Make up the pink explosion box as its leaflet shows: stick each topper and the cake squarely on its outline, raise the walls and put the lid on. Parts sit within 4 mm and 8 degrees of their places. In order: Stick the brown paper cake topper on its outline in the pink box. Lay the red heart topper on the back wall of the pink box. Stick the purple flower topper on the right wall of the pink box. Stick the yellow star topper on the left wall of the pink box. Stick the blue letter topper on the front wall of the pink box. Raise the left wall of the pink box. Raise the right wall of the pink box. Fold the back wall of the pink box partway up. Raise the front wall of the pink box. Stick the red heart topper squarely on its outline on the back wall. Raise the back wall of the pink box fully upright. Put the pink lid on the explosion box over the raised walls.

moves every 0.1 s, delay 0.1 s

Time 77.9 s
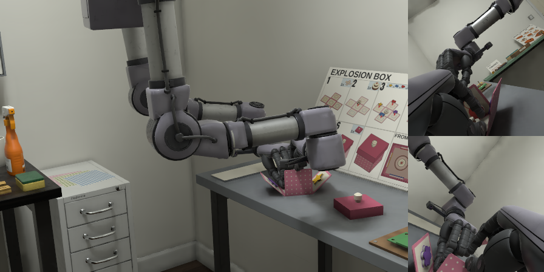C513 R551598574497577564496436577000t516538624i521558625m505543574r489540566l473538560e481559506 L545614583525576441470565570000t516462623i521442626m505457575r489460566l473462560e458558612

R500501505
R500494497 L499502500t496522503
R500488491 L499501499
R499487486 L499499499t496522503
R499489484500501500500t500501500 L500495502500501500500
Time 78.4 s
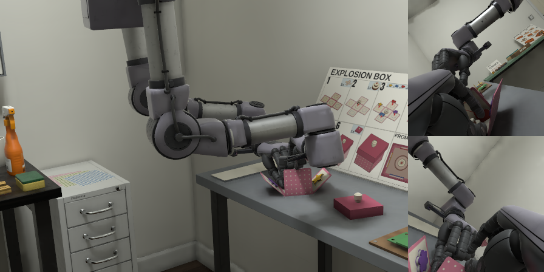C513 R551596575497577564496436577001t515534624i521558625m505543574r489540566l473538560e481559507 L545613583525576440470565570000t515465624i521442626m505457575r489460566l473462560e458558611

R494495494500508500500 L503485516500507500500
R489503509501515500500 L507477532501513500500t497514502
R484515521501520500500 L511479549501517500500t500501500
R484524521500520500500 L513490555500517500500t503485498
R488527514500516500500 L513502548500516500500t503483498
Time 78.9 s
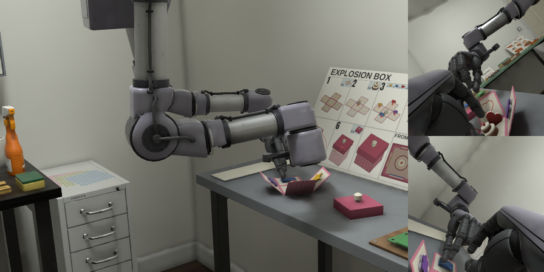C513 R548596575508576564510436576000t515535624i521558625m505543574r489540566l473538560e468558507 L547606594516577438482564575018t512483627i521442626m505457575r489460566l473462560e466557621

R493524508500511500500 L510508537500515501500t502487498
R497515502 L506507518
L502503506500503500500
hold
hold
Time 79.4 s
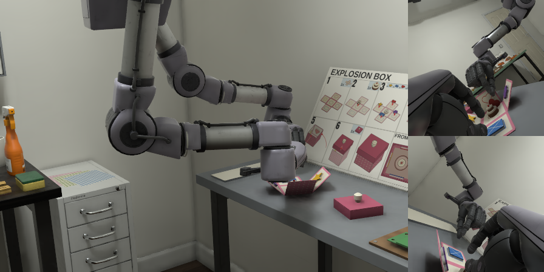C513 R545605579519577562523436573000t515535624i521558625m505543574r489540566l473538560e460556514 L550607610504576435496565576001t515466625i521442626m505457575r489460566l473462560e484550635

hold
hold
L499500499
L499500498
hold
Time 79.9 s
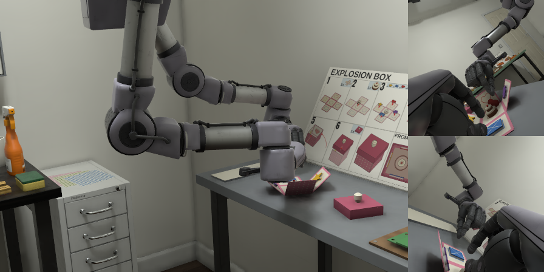C513 R545605579519577561523436573000t515535624i521558625m505543574r489540566l473538560e459556514 L550607609504576436496564576001t515465625i521442626m505457575r489460566l473462560e484550634

hold
hold
R501514502500499500500 L500505502
R502527503500498500500 L499511502500499501500
R502525501 L499513502
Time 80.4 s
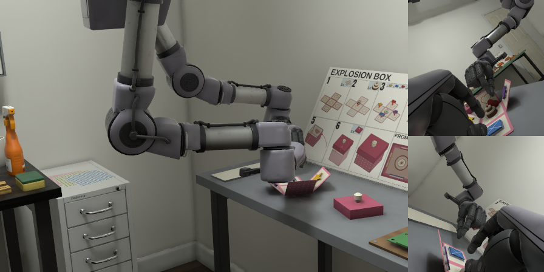C513 R545607579518577562522436573000t515535624i521558625m505543574r489540566l473538560e461557513 L549608609504576436496565576001t515465625i521442626m505457575r489460566l473462560e484550634

R500515498 L499511501501499500500
R499507497 L500509498
Rt500497501 L500506495
Rt500494502 L501503492
Rt499492502 L500501491
